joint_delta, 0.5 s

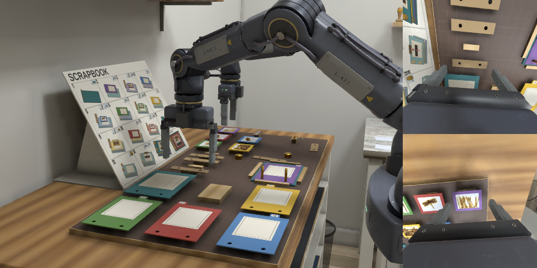R joints 13 56 -3 38 -17 81 -13, 639 -395 65, 0 0 -100, 1 -100 0, 92. L joints -10 55 11 62 -30 72 -61, 597 83 64, 0 0 -100, -100 0 0, 108. Torso joints 495. Base. Camera 190 1128 374, 33 -92 -22, -94 -34 1

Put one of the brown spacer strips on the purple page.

R500501500498500501500500 L503506498508497484504500 B500500500
